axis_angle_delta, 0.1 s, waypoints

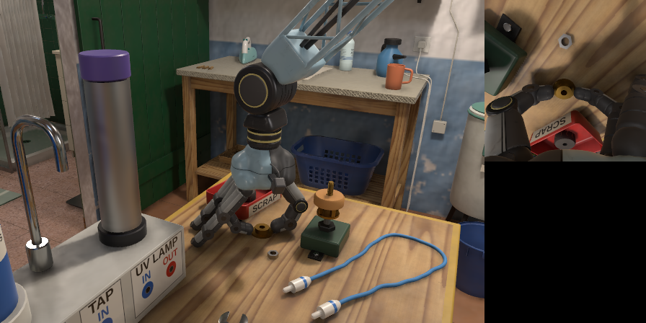R 777 94 4, 0 0 -100, 25 97 0, 33, tips 0 -31 158, 30 122 160, 0 25 160, -30 119 162. Camera 165 416 429, 84 -39 -38, -41 -91 2

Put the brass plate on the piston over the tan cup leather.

position: 0.0 0.0 0.0; rotation: -0.01 0.36 -0.93 0.3; gripper: 1.8; thumb: 0.0 0.5 -0.2; index: 0.0 -0.7 0.6; middle: 0.0 -0.8 -0.3; ring: 0.0 -0.5 0.4
